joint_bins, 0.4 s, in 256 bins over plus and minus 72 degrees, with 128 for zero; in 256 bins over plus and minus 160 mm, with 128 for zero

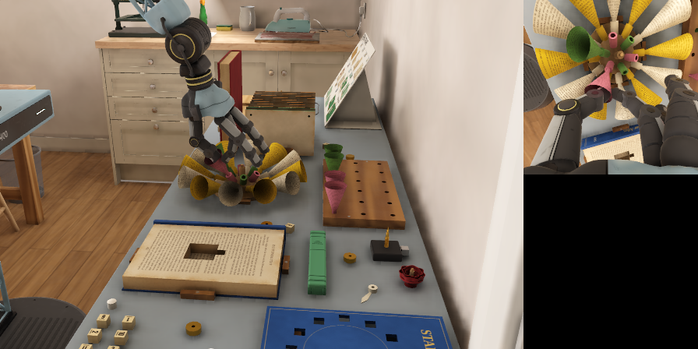R joints 19 28 14 117 4 25 5, 681 -39 935, 20 12 -97, 95 -26 16, 0, tips 0 -12 175, 30 98 175, 0 9 178, -30 98 176. Torso joints 488. Base. Camera 831 -1224 1379, -4 92 -38, 100 4 0

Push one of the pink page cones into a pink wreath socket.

127 129 128 127 128 127 129 0 128 128 128 128 128 128 128 128 128 128 128 128 128 128 128 128
